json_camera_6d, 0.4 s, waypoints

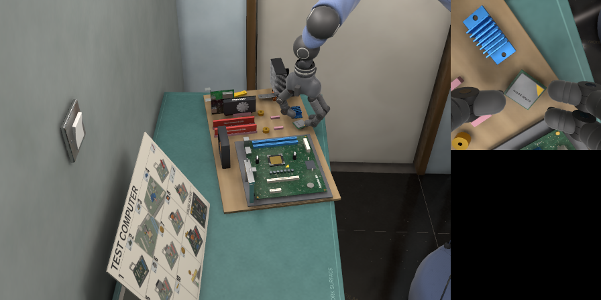R 240 -98 1747, 3 75 66, 85 33 -41, 39, tips 0 -31 159, 15 30 160, -15 30 160. Base. Camera 1939, -3 -74 -67
{"arm": {"position": [0.240, -0.098, 1.747], "rotation": [0.528, -0.575, 0.625, 0.849, 0.332, -0.411], "gripper": 0.039, "thumb": [0.000, -0.031, 0.159], "index": [0.015, 0.030, 0.160], "middle": [-0.015, 0.030, 0.160]}, "base": [0.000, 0.000, 0.000]}

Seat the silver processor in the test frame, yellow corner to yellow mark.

{"arm": {"position": [0.240, -0.098, 1.747], "rotation": [0.870, -0.349, 0.349, 0.492, 0.565, -0.662], "gripper": 0.040, "thumb": [0.000, -0.031, 0.159], "index": [0.015, 0.030, 0.160], "middle": [-0.015, 0.030, 0.160]}, "base": [0.000, 0.000, 0.000]}
